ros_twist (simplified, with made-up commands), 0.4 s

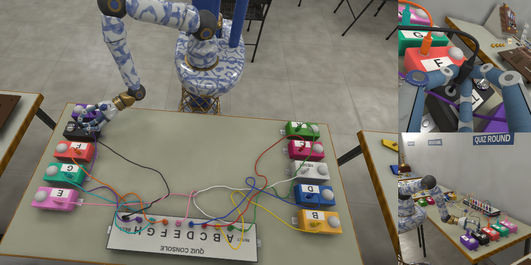R 445 -447 91, 65 -75 -16, -76 -65 -3, 15, tips 0 -17 146, 13 8 145, -11 9 145. Base. Camera 857 23 844, -49 -1 -87, -7 100 3

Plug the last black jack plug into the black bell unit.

twist: {linear: {x: -0.007, y: 0.009, z: -0.006}, angular: {x: 0.26, y: 0.22, z: 0.00}}
gripper: {position: 0.011}
thumb: {thumb_x: 0.000, thumb_y: 0.014, thumb_z: -0.012}
index: {index_x: -0.016, index_y: -0.010, index_z: -0.018}
middle: {middle_x: 0.017, middle_y: -0.010, middle_z: -0.018}
cmd_vel: {linear: {x: 0.000, y: 0.000}, angular: {z: 0.000}}
